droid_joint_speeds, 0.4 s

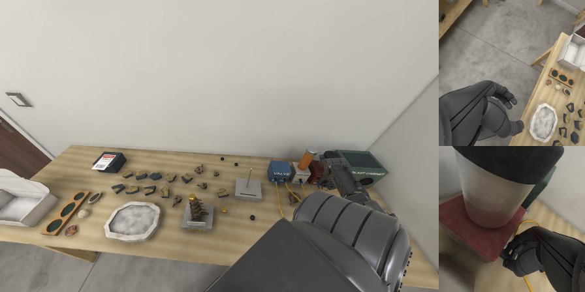R joints -26 46 43 57 34 -66 87, 148 -738 892, 31 13 -94, -61 -73 -30, 7, tips 13 31 104, 21 53 106, 6 50 105, -9 36 47, -19 35 42. L joints 82 108 -73 134 95 -72 145, 365 362 1234, 54 -62 -57, 10 -62 78, 30, tips 12 -18 104, 20 -60 105, 5 -61 105, -8 -34 55, -18 -33 50. Torso joints 900. Base. Head -36 43. Camera 112 -48 1576, 59 -43 -68, -59 -80 0

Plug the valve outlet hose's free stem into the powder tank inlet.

[0.09, 0.04, -0.06, -0.08, -0.01, 0.01, -0.01, 1.00, 0.000, 0.000, 0.000, 0.000, 0.000, 0.000, 0.000, 0.000, 0.000, 0.000, 0.000, 0.000, 0.000, 0.000, 0.000, -0.01, -0.02, 0.00, -0.02, -0.01, 0.00, 0.01, 0.63, 0.000, 0.000, 0.000, 0.000, 0.000, 0.000, 0.000, 0.000, 0.000, 0.000, 0.000, 0.000, 0.000, 0.000, 0.000, 0.000, 0.000, 0.000, 0.000, 0.00, 0.00]
